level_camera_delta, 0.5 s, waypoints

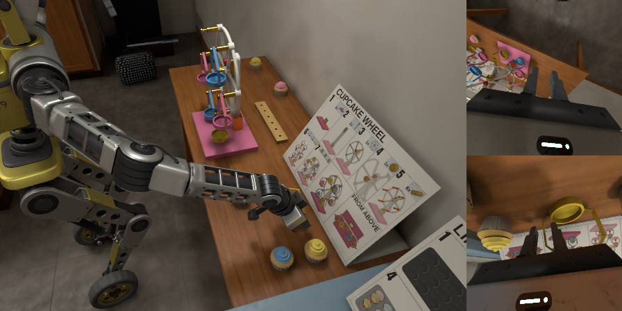R 190 729 500, 54 82 19, -33 0 94, 27. L -410 396 1106, 30 94 -16, -32 26 91, 24. Base. Camera 768, 0 70 72, 100 0 0

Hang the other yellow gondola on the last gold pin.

R500500500500499500473 L500500500501499500500 B500500500
